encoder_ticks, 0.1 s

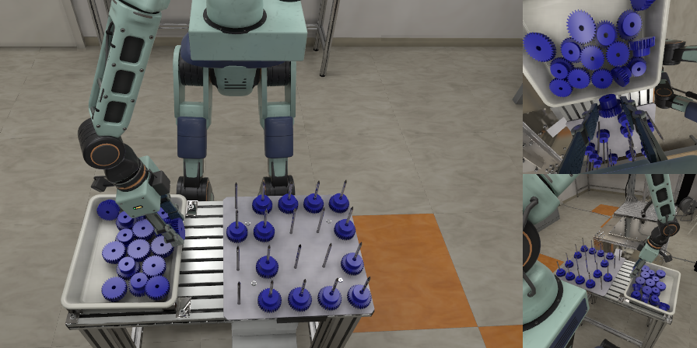R joints 13 57 -18 102 49 44 20, 453 -134 97, -2 32 -95, -100 -6 1, 49. Torso joints 346. Base. Camera 958 -6 871, -64 6 -76, 5 100 4
2196,2700,1839,3204,2604,2548,2275,49,346,0,0,2048

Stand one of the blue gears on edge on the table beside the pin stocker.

2073,2695,1841,3247,2636,2432,2371,39,346,0,0,2048
